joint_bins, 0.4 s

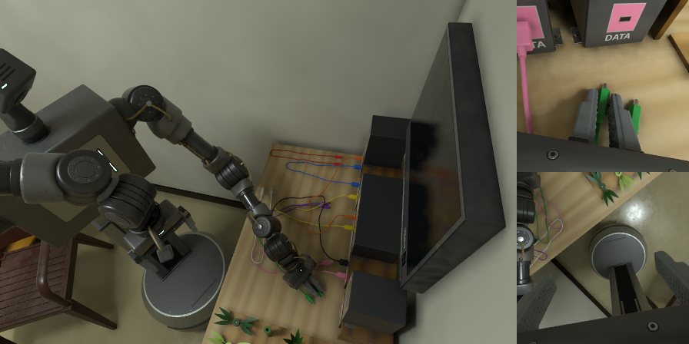R joints 147 -12 -131 96 -28 50 -155, 455 40 468, 0 0 -100, 1 -100 0, 110. L joints 27 18 -34 65 -2 -35 -141, 704 269 16, 77 0 -64, -1 -100 0, 13. Torso joints 856. Base. Camera 835 32 1084, -47 37 -80, 74 66 -13

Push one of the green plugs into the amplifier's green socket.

128 128 128 128 128 128 128 255 124 134 130 150 125 112 131 0 128 128 128 128
